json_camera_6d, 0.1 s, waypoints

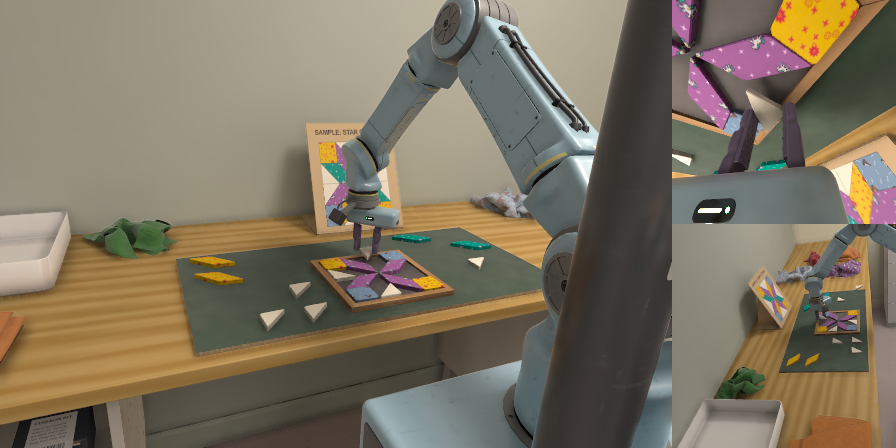R 51 45 995, -4 95 32, -93 -16 35, 29. Base. Camera 405, 4 -95 -32
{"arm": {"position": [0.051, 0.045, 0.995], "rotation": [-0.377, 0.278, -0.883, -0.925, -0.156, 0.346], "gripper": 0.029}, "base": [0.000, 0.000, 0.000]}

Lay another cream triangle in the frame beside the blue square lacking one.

{"arm": {"position": [0.051, 0.047, 0.996], "rotation": [-0.368, 0.281, -0.886, -0.929, -0.153, 0.337], "gripper": 0.028}, "base": [0.000, 0.000, 0.000]}
